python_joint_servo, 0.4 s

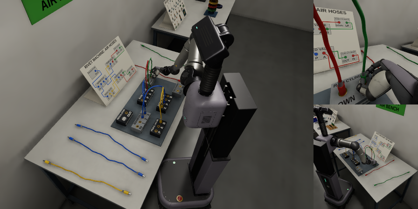R joints 39 117 70 111 121 -40 -131, 252 -536 55, 73 15 -66, 22 -97 3, 3, tips 17 28 91, 15 48 92, 5 38 52, -8 37 46. Torso joints 826. Base. Camera 357 656 1118, -9 -65 -76, -100 9 4
arm.servo_j([0.676, 2.042, 1.229, 1.946, 2.118, -0.700, -2.290])
arm.gripper.move(0.003)
arm.move_thumb(0.017, 0.028, 0.091)
arm.move_index(0.015, 0.048, 0.092)
arm.move_middle(0.005, 0.038, 0.052)
arm.move_ring(-0.008, 0.037, 0.046)
torso.move(0.826)
base.move(0.000, 0.000, 0.000)

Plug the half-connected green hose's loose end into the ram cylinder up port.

arm.servo_j([0.674, 2.016, 1.242, 2.017, 2.408, -0.773, -2.465])
arm.gripper.move(0.000)
arm.move_thumb(0.019, 0.054, 0.071)
arm.move_index(0.021, 0.025, 0.072)
arm.move_middle(0.005, 0.038, 0.051)
arm.move_ring(-0.008, 0.037, 0.047)
